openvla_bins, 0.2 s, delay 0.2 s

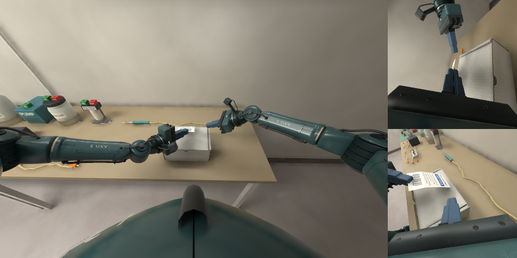R 75 -18 636, -76 18 62, 37 -66 65, 0. L -39 12 569, 67 -30 67, -1 91 42, 0. Base. Head 0 45. Camera 588, 0 -71 -70

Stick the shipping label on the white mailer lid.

104 130 132 128 128 128 0 128 139 137 128 129 129 0 128 128 128 128 128
